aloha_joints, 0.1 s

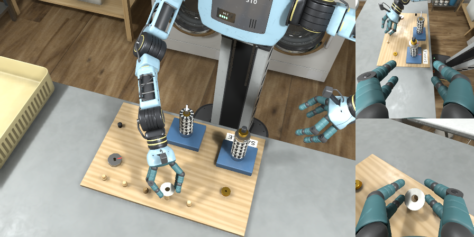R joints 51 6 -45 59 47 -48 77, 682 22 71, 54 51 -67, 68 -73 0, 37, tips 19 -27 131, 19 26 131, -19 28 131, -19 -29 131. L joints 114 89 -100 103 -50 84 -153, 425 319 279, 11 -65 -75, -99 -17 0, 71, tips 19 44 131, 19 -44 131, -19 -44 131, -19 44 131. Torso joints 731. Camera 1116 266 1111, -53 -26 -81, -44 90 0
[1.982, 1.549, -1.751, 1.806, -0.867, 1.464, -2.672, 0.64, 0.019, 0.044, 0.131, 0.019, -0.044, 0.131, -0.019, -0.044, 0.131, -0.019, 0.044, 0.131, 0.890, 0.105, -0.789, 1.021, 0.812, -0.845, 1.346, 0.33, 0.019, -0.027, 0.131, 0.019, 0.026, 0.131, -0.019, 0.028, 0.131, -0.019, -0.029, 0.131, 0.731]

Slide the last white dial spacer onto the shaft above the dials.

[1.982, 1.550, -1.751, 1.807, -0.868, 1.464, -2.671, 0.64, 0.019, 0.044, 0.131, 0.019, -0.044, 0.130, -0.019, -0.043, 0.132, -0.019, 0.043, 0.132, 0.822, 0.217, -0.779, 1.396, 0.664, -1.033, 1.623, 0.34, 0.019, -0.027, 0.131, 0.019, 0.027, 0.131, -0.019, 0.025, 0.131, -0.019, -0.026, 0.131, 0.731]
